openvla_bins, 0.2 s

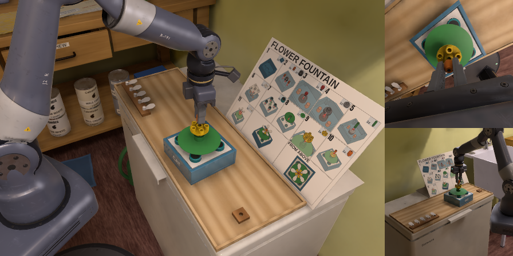R 21 -32 894, -1 75 67, 26 64 -72, 17. Base. Camera 746, 0 -75 -67

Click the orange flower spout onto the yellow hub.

128 130 130 128 128 128 21 128 128 128
